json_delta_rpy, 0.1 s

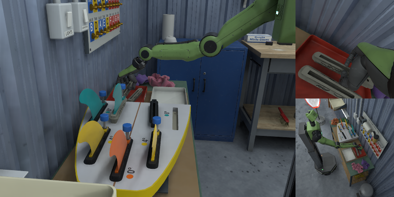R 712 -215 52, -1 -6 -100, 100 -5 0, 6, tips 17 32 107, 18 61 108, 7 45 63, -10 43 55. Base. Camera 335 945 485, 21 -91 -36, -97 -23 1

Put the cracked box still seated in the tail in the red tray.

{"arm": {"position": {"x": 0.1, "y": -0.1, "z": -0.8}, "rotation": {"roll": 0.0, "pitch": 0.2, "yaw": 0.0}, "grip": 0.00}}
